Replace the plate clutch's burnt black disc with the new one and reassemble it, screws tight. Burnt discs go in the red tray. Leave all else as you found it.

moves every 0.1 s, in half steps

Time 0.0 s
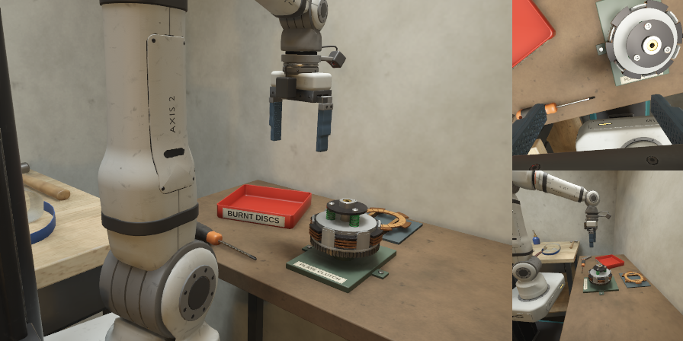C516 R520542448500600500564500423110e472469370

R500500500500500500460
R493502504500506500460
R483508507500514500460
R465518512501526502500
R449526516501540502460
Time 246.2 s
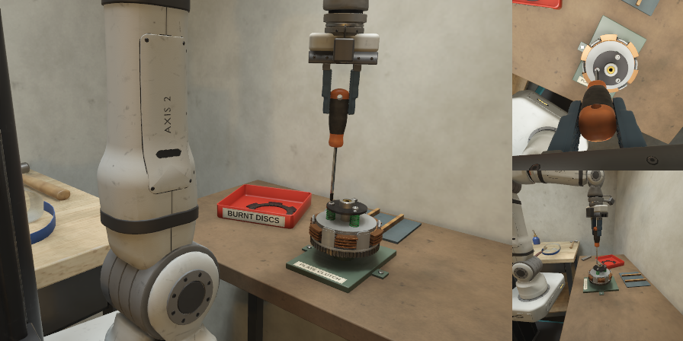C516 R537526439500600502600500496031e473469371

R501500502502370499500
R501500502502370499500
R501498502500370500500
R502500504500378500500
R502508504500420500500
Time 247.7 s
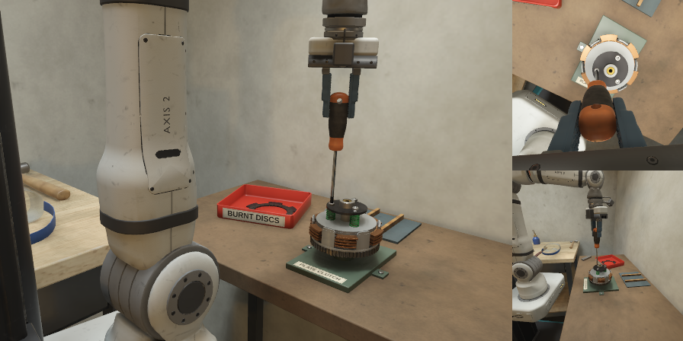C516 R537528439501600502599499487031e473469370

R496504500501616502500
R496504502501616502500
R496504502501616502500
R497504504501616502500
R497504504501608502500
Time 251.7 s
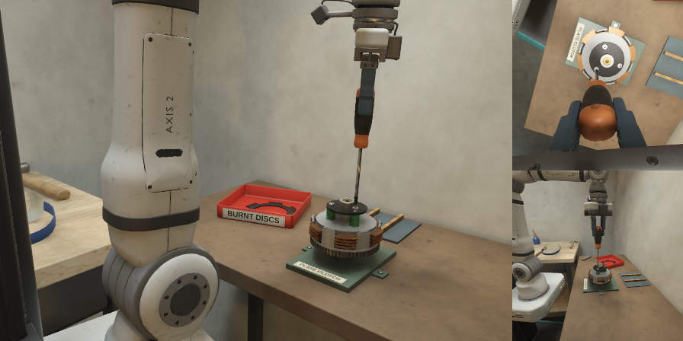C516 R546525432498600500515500599031e476469373

R499502503500378500500
R498502501500388500500
R498500501500426500500
R498500501501468502500
hold
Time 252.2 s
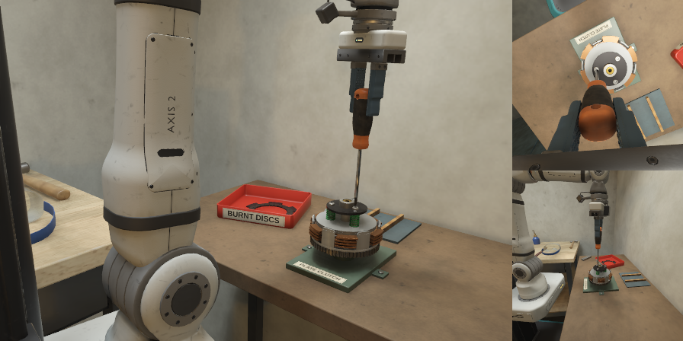C516 R546525433498600499453500588031e476469373

hold
hold
R502508499
R502514499499508498500
R502514499499546498500
R502508499500590500500
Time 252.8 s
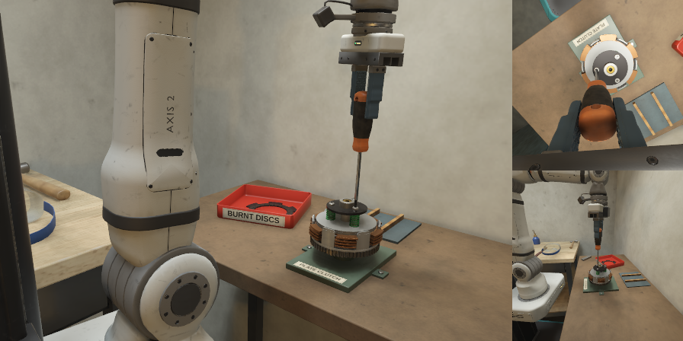C516 R546527433499600499470500595031e476469373

R504508498500616500500
R504508498500622500500
R501508497500622500500
R501508497500622500500
R499508498498624501500
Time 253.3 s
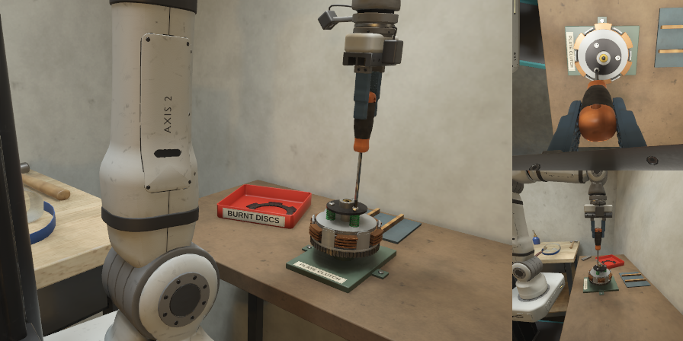C516 R546527432499600501559500581031e475469373

R500508500498624501500
R499508498498624501500
R497508499500622500500
R497508499500622500500
R497508499500624500500
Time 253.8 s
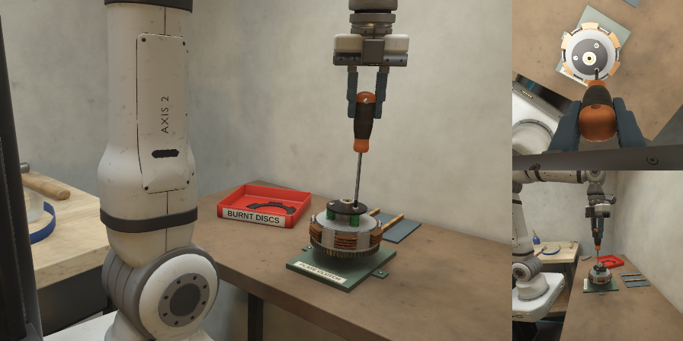C516 R546527431501600502598500480031e474469372

R498508501500624500500
R496508502500624500500
R496508502498622501500
R499508503501624502500
R499508503501624502500
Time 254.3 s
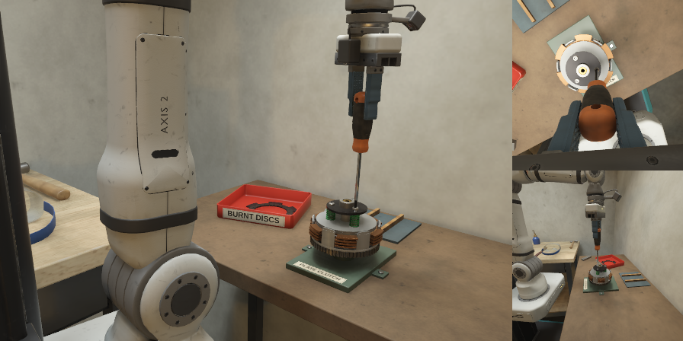C516 R545527431502600500541500409031e474469371

R497508504500624500500
R498508505500622500500
R500508504500622500500
R500508504501624502500
R500508504500624500500
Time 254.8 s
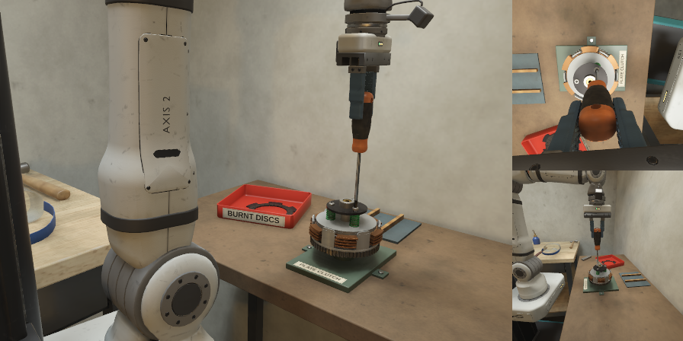C516 R545527432501600499441500419031e474469372

R500508504500624500500
R503508505500622500500
R505508504501624502500
R504508503501624502500
R504508503500624500500
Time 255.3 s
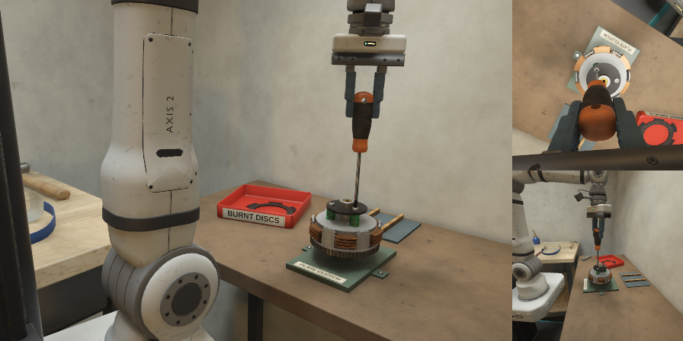C516 R545527433500600498401500511031e476469373

R504506503500614500500
R502500504500576500500
R501492502500526500500
R498490501502458499500
R497492499502406499500
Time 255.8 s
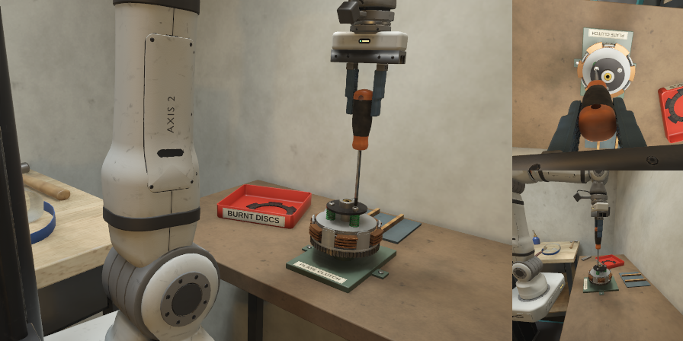C516 R546526433499600499410500543031e476469373

R496498497500378500500
R497500499500372500500
R496500497500370500500
R498498496500370500500
R498498496500372500500
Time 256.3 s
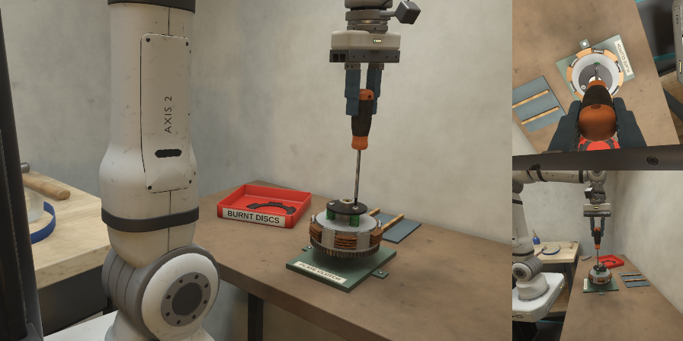C516 R545526432501600498421500439031e475469372

R500500496500372500500
R500500496500370500500
R500500496500370500500
R501500497501370502500
R504500498501372502500
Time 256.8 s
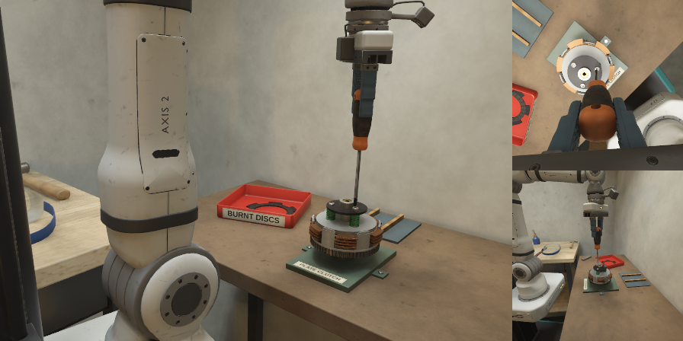C516 R545526431501600500519500402031e474469371

R504498498500372500500
R504500498500370500500
R504500498502370499500
R504500500502370499500
R503498501502370499500
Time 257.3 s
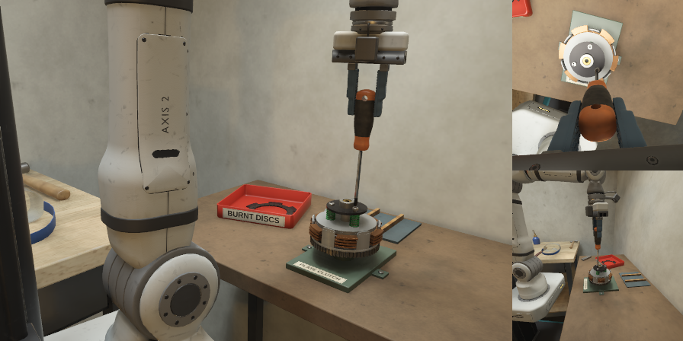C516 R546526431500600502596500473031e474469371

R502498504499370498500
R504500503499370498500
R502500504500372500500
R501500502500372500500
R501500502502378499500
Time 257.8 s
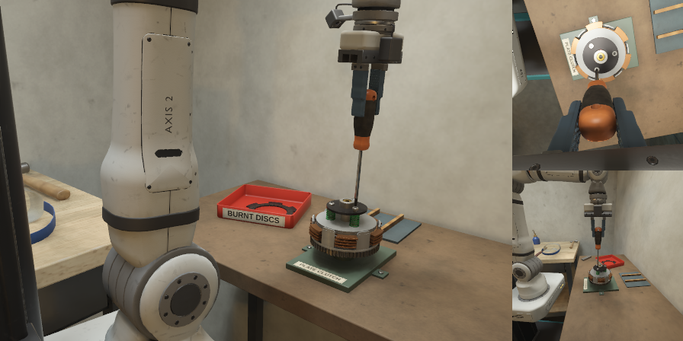C516 R546526432499600501567500574031e475469373

R501508502502418499500
R500514500500474500500
R500512500500544500500
R499508498500596500500
R499508498500624500500
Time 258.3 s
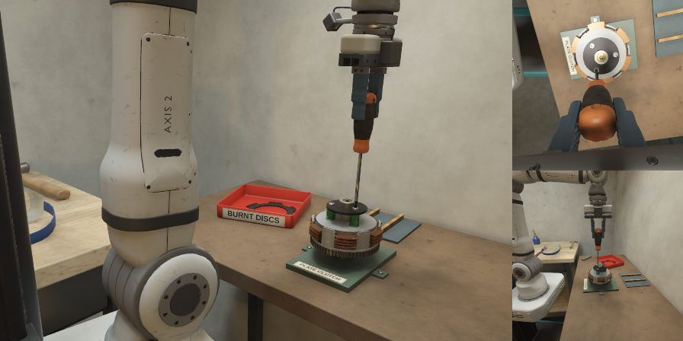C516 R546527432499600501571500570031e475469373

R498506496500630500500
R499506498500630500500
R497506499501632502500
R497506499501632502500
R496506500500632500500
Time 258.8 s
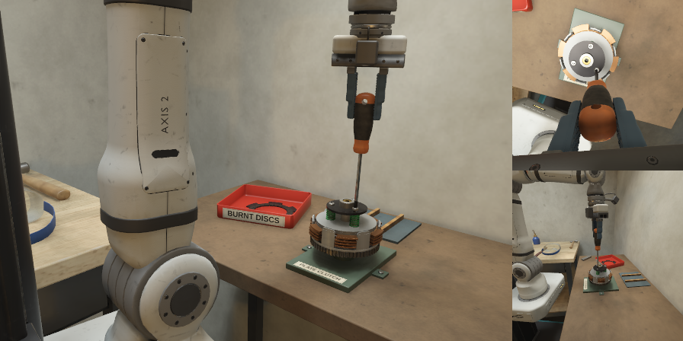C516 R546527431501600501591500458031e474469371

R496506502500630500500
R497506504501630502500
R499506503501632502500
R497506504501632502500
R497506504500632500500
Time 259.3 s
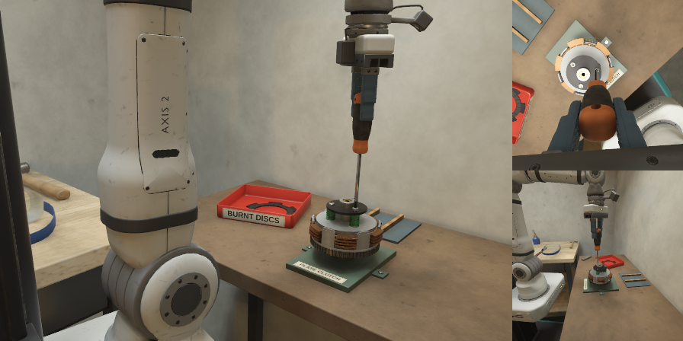C516 R545527432502600499502499400031e474469371

R497506504500632500500
R500506504500632500500
R500506504500630500500
R503506505500630500500
R502506504502632499500
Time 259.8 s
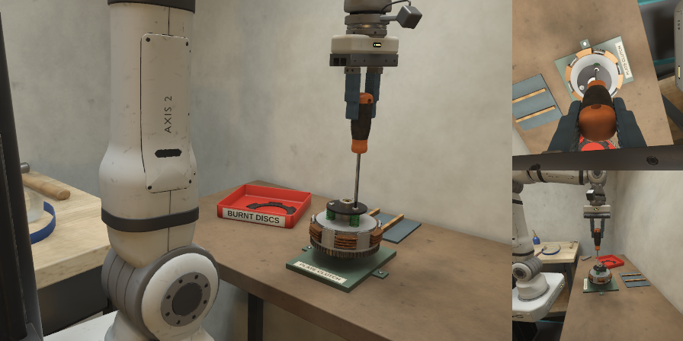C516 R545527432501600498412500453031e475469372

R504506503502632499500
R504506503500632500500
R504506503500632500500
R504506503500624500500
R503506501500582500500
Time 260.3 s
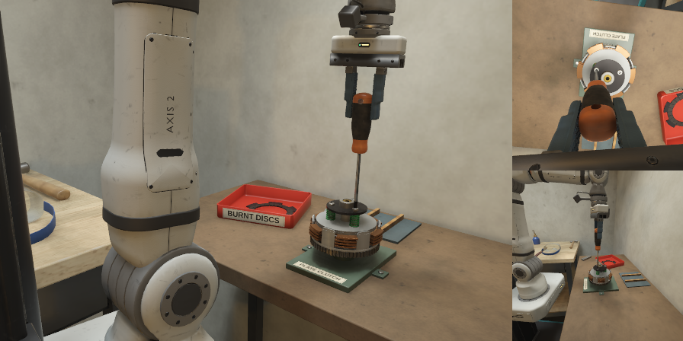C516 R545527433499600498412500548031e476469373

R503506501500536500500
hold
hold
R500498500
R500490500500492500500
R498488501500452500500
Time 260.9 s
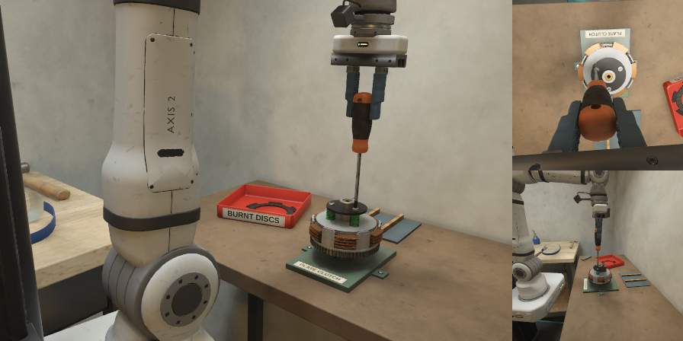C516 R546527433499600498420500560031e476469373

R497492499502406499500
R497498499502378499500
R496500497500370500500
R496500497500370500500
R498500496500372500500
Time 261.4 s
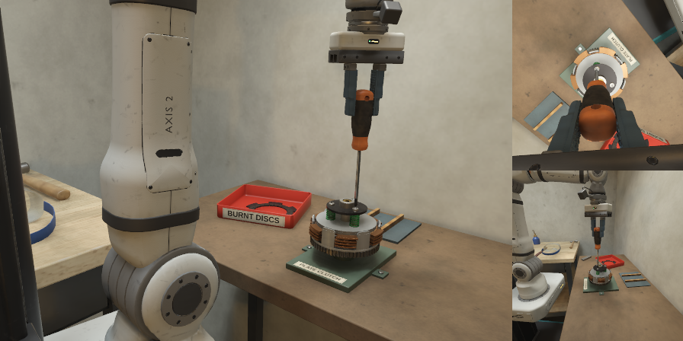C516 R545526433501600498405500469031e475469372

R500498496500372500500
R500498496500370500500
R501500497500370500500
R501500497500370500500
R501500497500370500500
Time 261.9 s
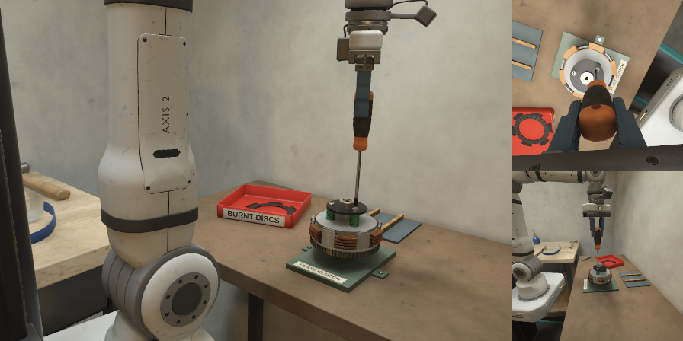C516 R545526432502600499475500403031e474469371

R501500497500370500500
R503500496500372500500
R504498498500372500500
R504498500500370500500
R504498500500370500500
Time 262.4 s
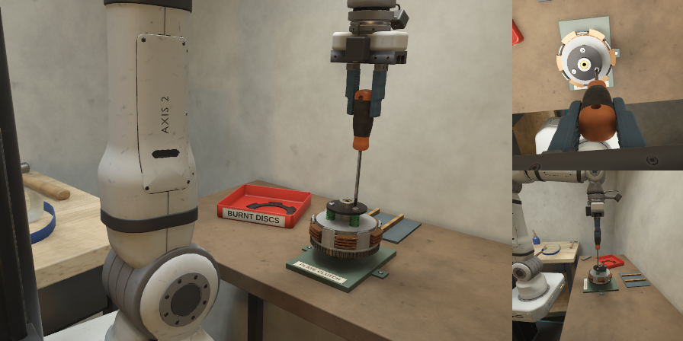C516 R546526431501600501582500443031e474469371

R503500501500370500500
R503500501500372500500
R502500504500370500500
R502500504502370499500
R502500504502370499500
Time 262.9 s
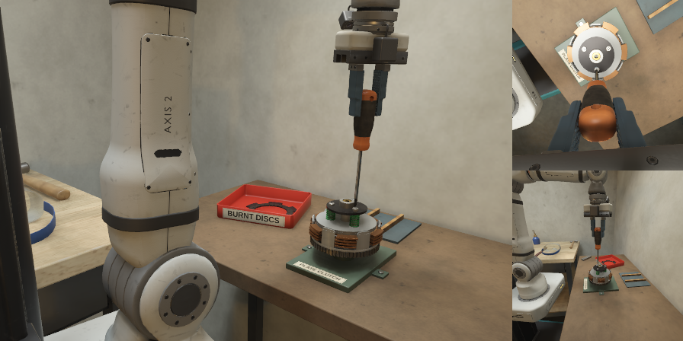C516 R546526432499600501587500549031e475469372

R501500502502380499500
R501506502500420500500
R501514502500474500500
R499512498500542500500
R499508498500594500500
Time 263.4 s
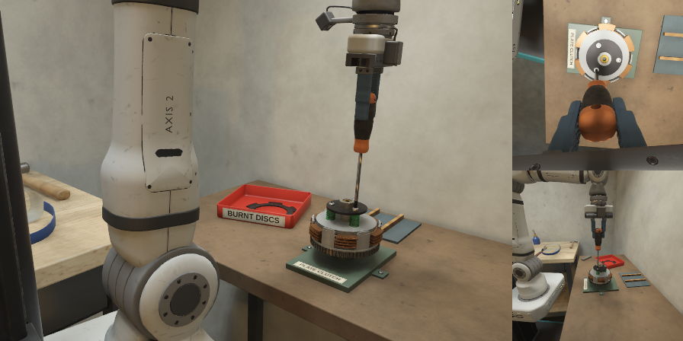C516 R546527432499600501556500583031e476469373

R498506496500624500500
R499506498500630500500
R498506496501632502500
R497506499501632502500
R497506499501632502500
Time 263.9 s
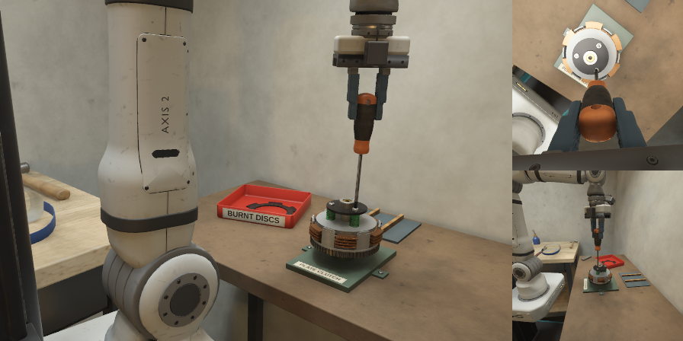C516 R546527431501600502599500489031e474469371

R496506502500630500500
R496506502501630502500
R496506502501632502500
R497506504501632502500
R497506504500632500500
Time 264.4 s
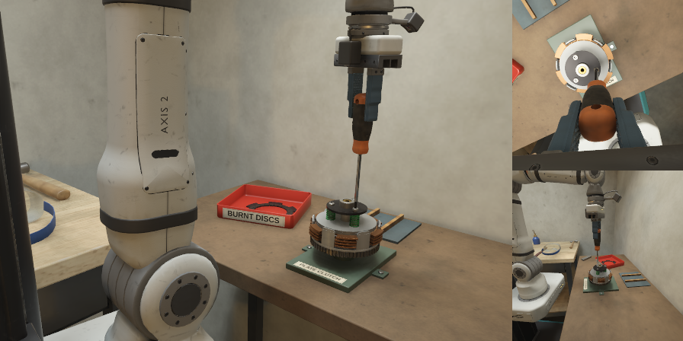C516 R545527431502600500535499406031e474469371

R497506504500632500500
R500506504502632499500
R500506504503630501500
R501506506501630502500
R501506506500632500500
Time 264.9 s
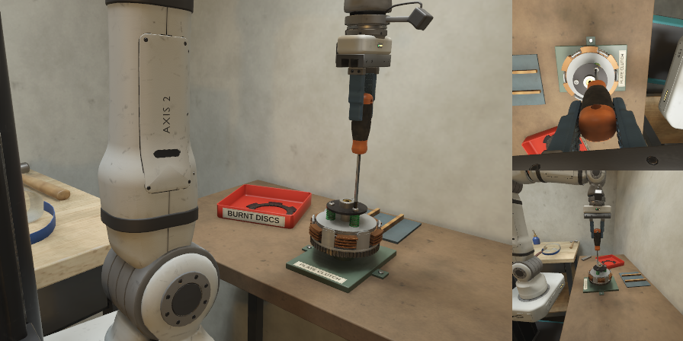C516 R545527432501600498432500427031e474469372

R503506505500632500500
R502506504502632499500
R504506503502632499500
R504506503500632500500
R505504502500622500500
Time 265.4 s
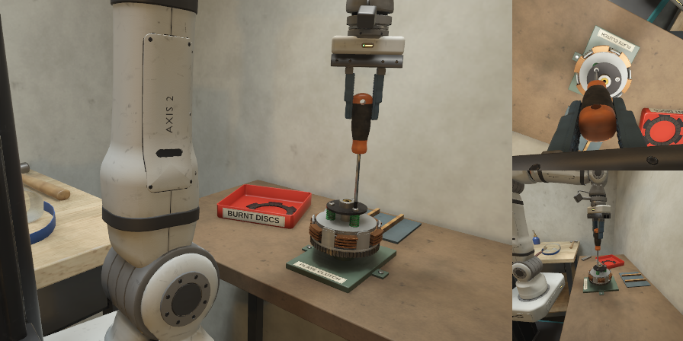C516 R545527433499600498404500529031e476469373

R503498501500582500500
R500490500500528500500
R498488501500458500500
R497492499502406499500
R497498499502378499500
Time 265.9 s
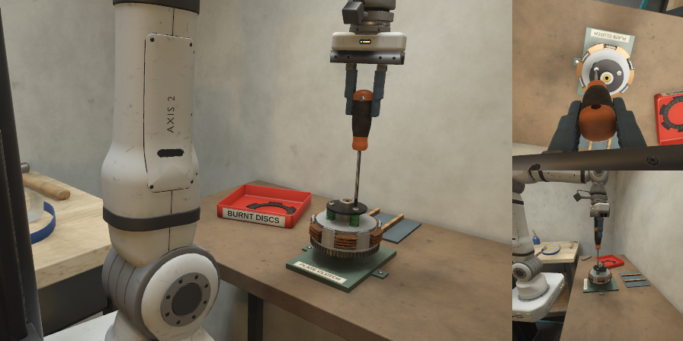C516 R545526433499600498406500534031e476469373

R496500497500372500500
R498500496500370500500
R498500496500370500500
R498498496500372500500
R498498496500372500500
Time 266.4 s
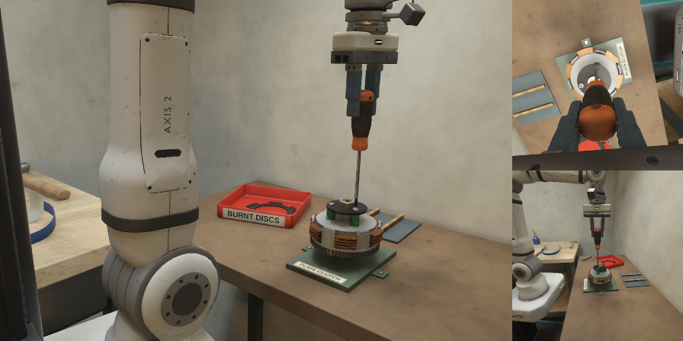C516 R545526432501600499427500431031e474469372

R501500497500370500500
R502500495500370500500
R503500496500370500500
R503498496500370500500
R504498498500370500500
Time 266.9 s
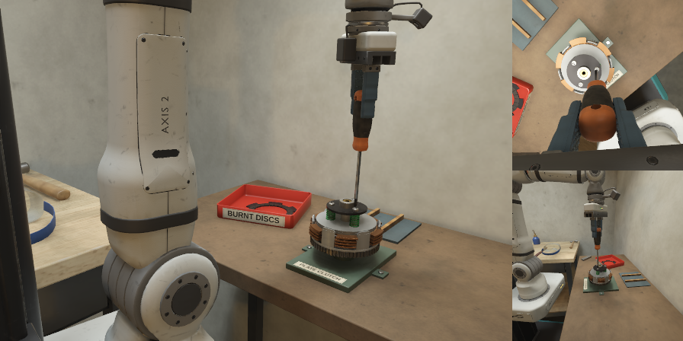C516 R545526431502600500519500402031e474469371

R504500498500372500500
R504500500500372500500
R504500500500370500500
R503498501500370500500
R501500502500370500500
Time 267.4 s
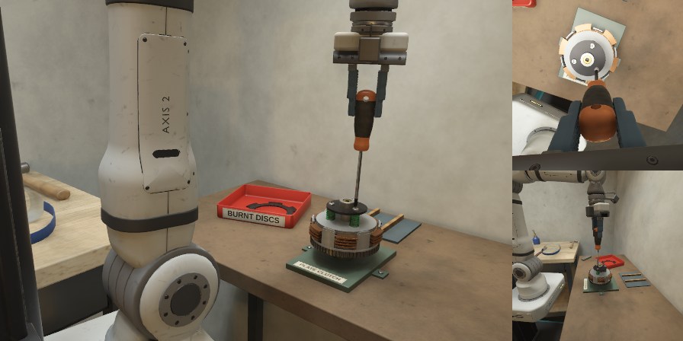C516 R546526431500600501596500473031e474469372

R502500504500370500500
R502500504502370499500
R502498504502372499500
R501498502502380499500
R501500502500420500500
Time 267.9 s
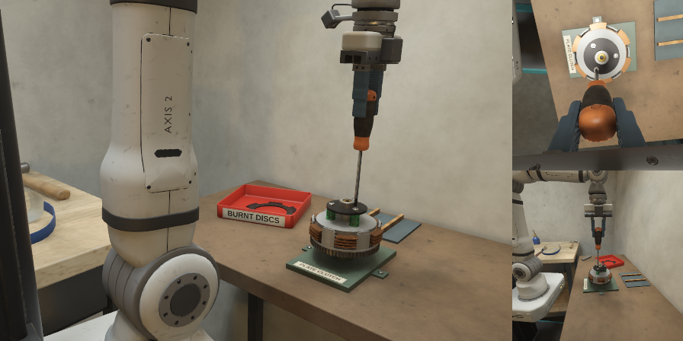C516 R546526432499600501560500580031e475469373

R501500502500464500500
hold
hold
hold
R500508500
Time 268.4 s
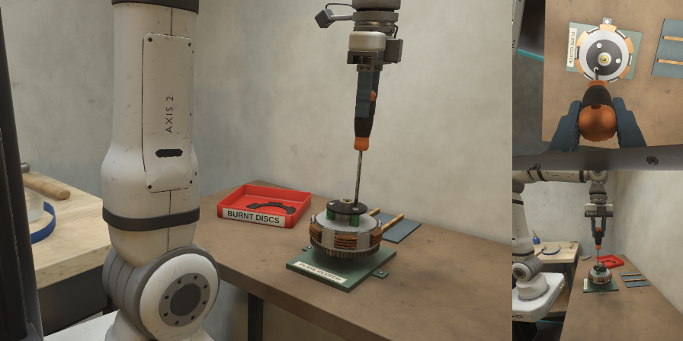C516 R546526432499600501546500589031e476469373

R499514498500508500500
R501512497500550500500
R501506497500596500500
R501506497498624501500
R498506496498630501500
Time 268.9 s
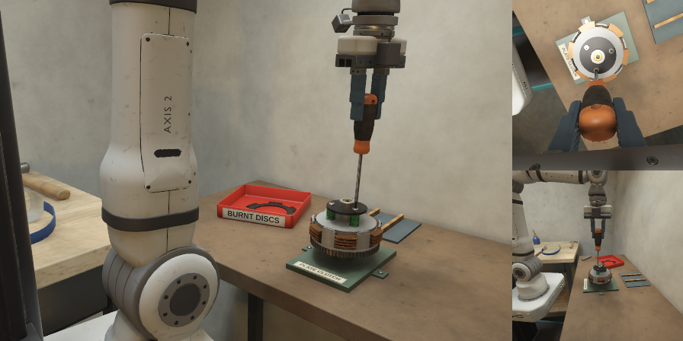C516 R546527432499600501590500543031e475469373

R498506496500630500500
R496506497500630500500
R497506499498630501500
R496506500498630501500
R496506500501632502500
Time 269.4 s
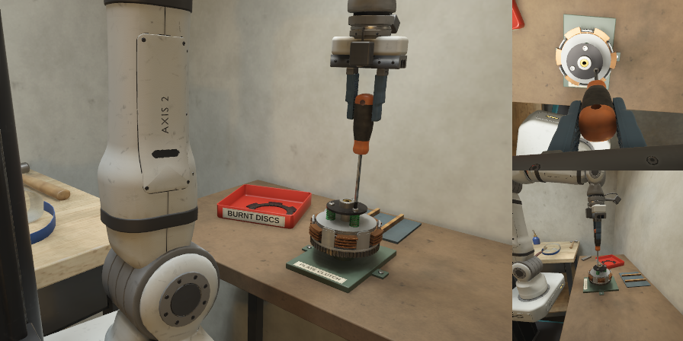C516 R546528431501600501586499448031e474469371

R496506500501632502500
R496506502501630502500
R497506504500630500500
R497506504500630500500
R498506505500632500500
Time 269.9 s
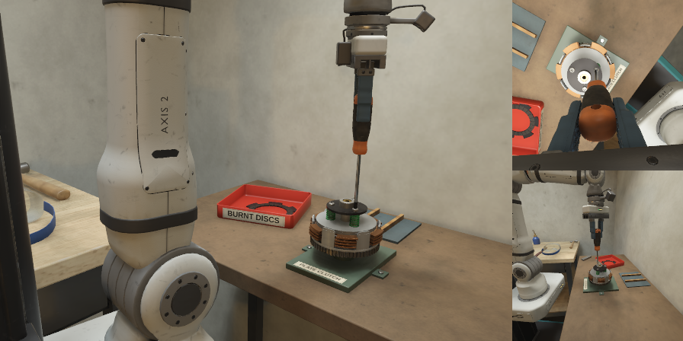C516 R545528431502600499491500400031e474469371

R500506504500632500500
R500506504500632500500
R502506504500630500500
R503506505500630500500
R503506505500630500500
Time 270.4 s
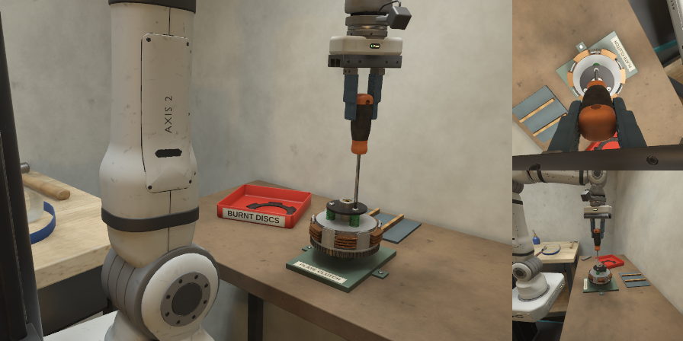C516 R545528432500600498407500464031e475469372

R504506503500632500500
R504506503500632500500
R504504503500622500500
R503496501500580500500
R500490500500528500500
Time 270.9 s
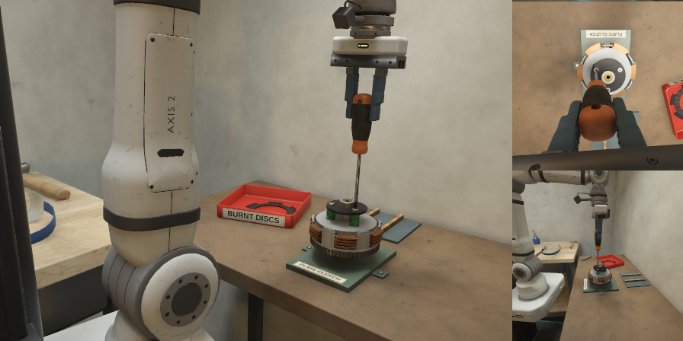C516 R546528433499600498419500558031e476469373

R497488499502460499500
R497494499502406499500
R497498499500376500500
R497500499500372500500
R496498497500372500500
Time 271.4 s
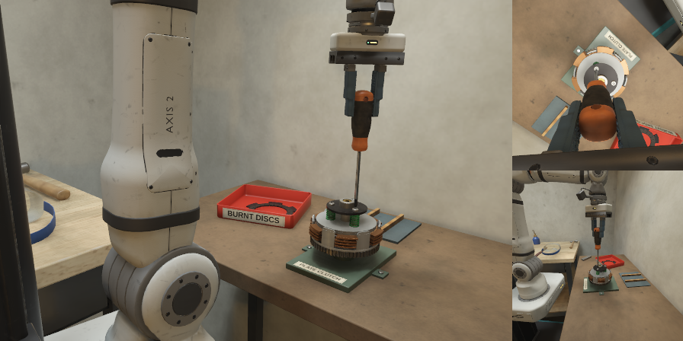C516 R545526433500600498402500480031e475469373

R497498495500372500500
R500500496500370500500
R501500497500370500500
R500500496500370500500
R502498495500370500500
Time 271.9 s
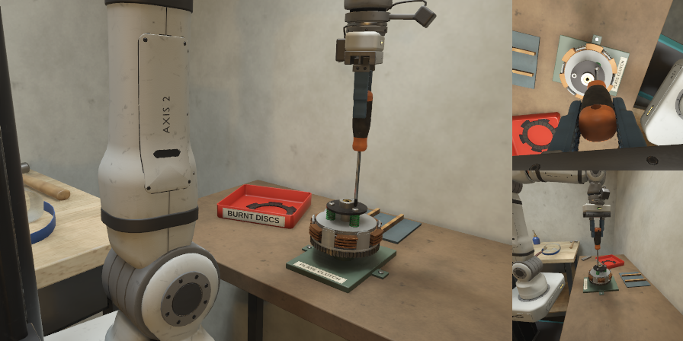C516 R545526432502600499475500403031e474469371

R503500496500370500500
R504500498500372500500
R504500498500372500500
R504498498500370500500
R504498500500370500500
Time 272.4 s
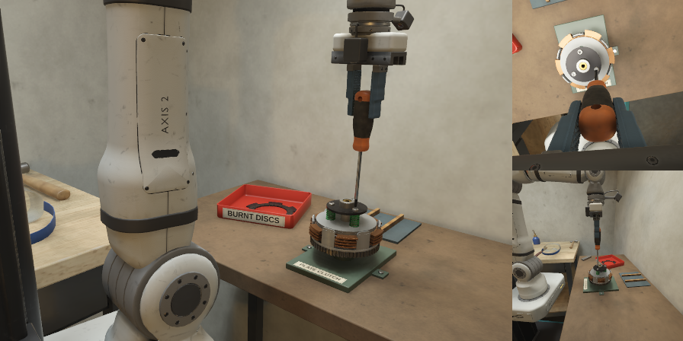C516 R546526431501600501576500435031e474469371

R504500500500370500500
R504500503500372500500
R504500503500372500500
R502500504500370500500
R501500502500370500500
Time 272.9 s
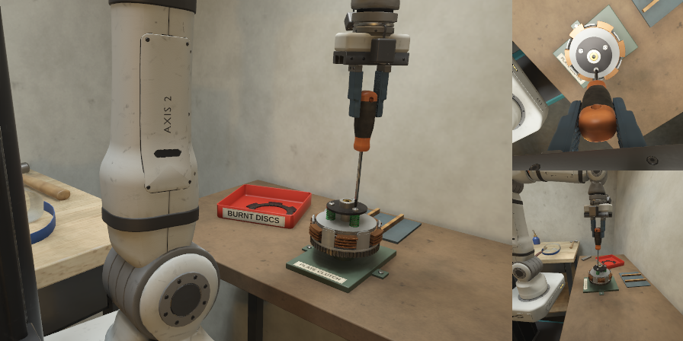C516 R546526432499600501592500538031e475469372

R499498503502370499500
R500500504502378499500
R501506502500420500500
R500514500500474500500
R499512498500542500500
